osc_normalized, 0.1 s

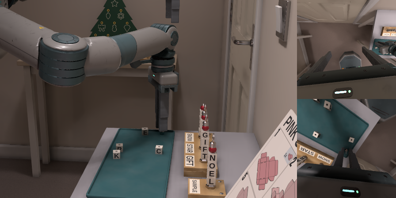R 625 -292 32, 0 0 -100, -20 98 0, 19. L 691 -3 314, 0 0 -100, 0 -100 0, 128. Camera 485 -1440 468, 8 95 -29, 100 -9 0

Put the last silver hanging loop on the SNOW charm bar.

[0.000, 0.000, 0.000, 0.000, 0.000, 0.000, 1.00, 0.000, 0.000, 0.000, 0.000, 0.000, 0.000, -1.00]
